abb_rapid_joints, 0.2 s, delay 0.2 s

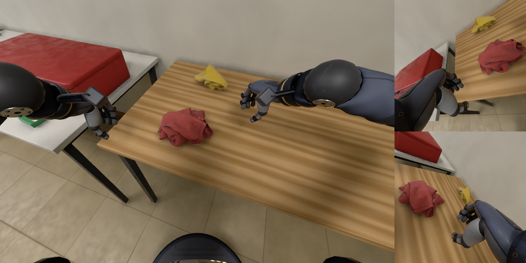R joints 92 62 -79 133 62 -70 59, 477 -156 174, 14 9 -99, 94 31 16, 35, tips 15 22 124, 21 72 125, 4 72 125, -13 72 122, -27 74 109. L joints 85 72 -66 140 71 -88 65, 416 242 172, 0 0 -100, -100 2 0, 36, tips 15 -22 125, 21 -72 125, 4 -72 125, -13 -73 122, -28 -75 110. Torso joints 591. Base. Head 0 50. Camera 127 0 498, 64 0 -77, 0 -100 0
T_ROB_R: MoveAbsJ [91.8,61.5,-79.3,133.2,61.8,-69.9,59.0], vmax, fine, tool0;
T_ROB_R: g_MoveTo 35.1;
T_ROB_R: Set_thumb [15.1,22.3,124.3];
T_ROB_R: Set_index [20.9,72.3,125.0];
T_ROB_R: Set_middle [3.9,72.5,125.0];
T_ROB_R: Set_ring [-12.5,72.1,121.6];
T_ROB_R: Set_little [-27.4,74.1,109.2];
T_ROB_L: MoveAbsJ [85.4,72.3,-66.0,140.2,70.7,-88.2,64.8], vmax, fine, tool0;
T_ROB_L: g_MoveTo 35.7;
T_ROB_L: Set_thumb [14.8,-21.5,124.5];
T_ROB_L: Set_index [21.2,-72.0,125.4];
T_ROB_L: Set_middle [4.0,-72.4,125.3];
T_ROB_L: Set_ring [-12.7,-72.6,121.6];
T_ROB_L: Set_little [-27.6,-74.7,109.6];
Set_torso [591.1];
Set_base [0.0,0.0,0.0];
Set_head [-0.1,49.9];

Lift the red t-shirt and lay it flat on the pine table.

T_ROB_R: MoveAbsJ [81.6,68.1,-80.7,136.6,47.3,-49.0,55.3], vmax, fine, tool0;
T_ROB_R: g_MoveTo 32.1;
T_ROB_R: Set_thumb [14.8,24.9,123.8];
T_ROB_R: Set_index [20.9,70.5,125.0];
T_ROB_R: Set_middle [3.9,71.9,125.0];
T_ROB_R: Set_ring [-12.5,72.3,121.6];
T_ROB_R: Set_little [-27.6,74.0,109.2];
T_ROB_L: Set_thumb [14.8,-21.3,124.5];
T_ROB_L: Set_ring [-12.7,-71.9,121.6];
T_ROB_L: Set_little [-27.5,-74.1,109.6];
